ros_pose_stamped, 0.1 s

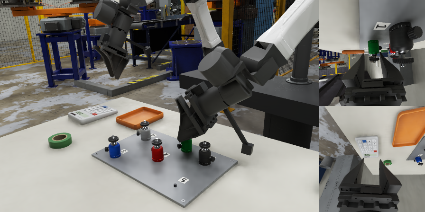R 521 -363 133, 49 -5 -87, 12 99 1, 44. L 546 13 45, 34 -76 -55, 91 41 -1, 44. Camera 973 473 354, -57 -75 -34, -78 62 -5
right_pose: {position: {x: 0.5210, y: -0.3633, z: 0.1332}, orientation: {x: 0.061, y: 0.965, z: -0.010, w: 0.256}}
right_gripper: {position: 0.0435}
left_pose: {position: {x: 0.5458, y: 0.0134, z: 0.0452}, orientation: {x: 0.474, y: 0.742, z: -0.262, w: 0.395}}
left_gripper: {position: 0.0438}

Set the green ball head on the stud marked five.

right_pose: {position: {x: 0.5213, y: -0.3634, z: 0.1332}, orientation: {x: 0.061, y: 0.964, z: -0.010, w: 0.257}}
left_pose: {position: {x: 0.5463, y: 0.0121, z: 0.0516}, orientation: {x: 0.372, y: 0.822, z: -0.178, w: 0.392}}
